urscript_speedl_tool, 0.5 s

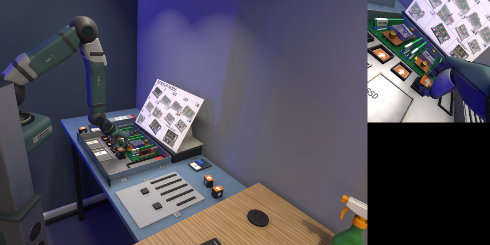R -258 655 1085, 0 100 0, 79 0 61, 11, tips 15 29 124, 15 66 125, 7 45 63. Base. Camera 1548, 4 40 92, 100 -9 0

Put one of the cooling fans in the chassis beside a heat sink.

speedl(in_tool([-0.001, -0.004, 0.023, 0.00, 0.00, 0.00]), a=5)
rq_move(255)
set_thumb([0.002, 0.000, 0.000])
set_index([0.000, 0.000, 0.000])
set_middle([0.000, 0.000, 0.000])
set_base([0.000, 0.000, 0.000])
